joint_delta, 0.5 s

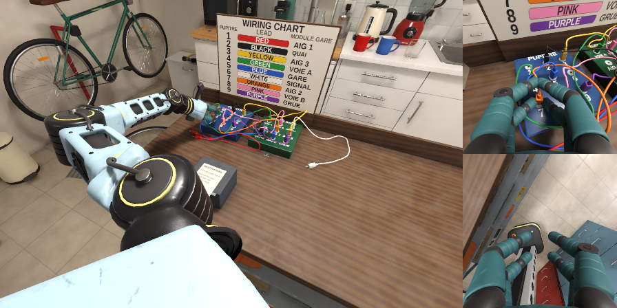R joints 116 72 -100 119 -76 99 -29, 396 -287 195, 0 0 -100, -23 -97 0, 25, tips 19 -20 131, 19 20 131, -19 20 131, -19 -20 131. L joints 101 123 -114 78 -53 26 -139, 309 769 74, 76 32 -57, 38 -92 -1, 0, tips 19 2 130, 19 -7 131, -19 -11 131, -19 10 131. Torso joints 679. Base. Head 66 44. Camera 84 74 534, 29 66 -69, 92 -40 0

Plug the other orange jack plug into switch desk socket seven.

R500494500497501501503499t500500500i500501500m500500500r500500500 L532484461472513498479500t500476485i500537473m500536475r500465475 B500500500 E499500
